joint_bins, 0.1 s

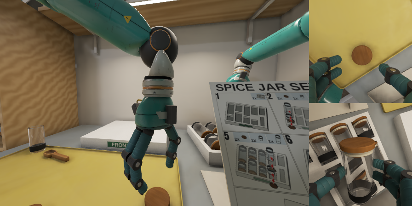R joints 120 72 -108 43 -40 92 116, 597 -415 186, -8 38 -92, 56 78 27, 43, tips 0 -33 145, 12 27 146, -12 26 147. L joints 136 31 -105 107 -73 60 38, 383 -45 84, -1 2 -100, 53 -84 -2, 64, tips 0 41 145, 12 -41 147, -12 -40 147. Torso joints 393. Base. Camera 188 -13 234, 99 -14 -8, -14 -99 0

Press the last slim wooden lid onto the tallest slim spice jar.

127 131 126 128 117 116 110 57 128 128 128 128 128 128 128 128 128 131 129 128 129 130 128 128 130 128 128 128 128 128 128 128 128 128 126 128 128 128
